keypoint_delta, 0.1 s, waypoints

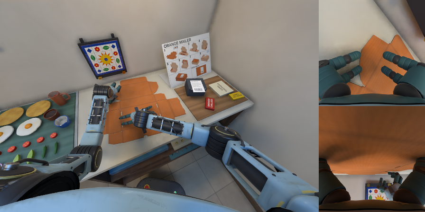R -137 568 375, -29 75 59, -90 0 -44, 112, tips 18 -95 112, 19 94 113, -19 95 113, -19 -94 113. L -317 555 547, -14 73 67, 51 -52 68, 40, tips 19 28 112, 19 -28 113, -19 -29 113, -19 28 113. Base. Head 8 52. Camera 579, 0 79 62, 100 0 0

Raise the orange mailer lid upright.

R501511502497500501499501497t502508507i500499500m500500500r500500500 L485503493547495498536493522t500500500i500500500m500500499r500501500 B500500499 E499500
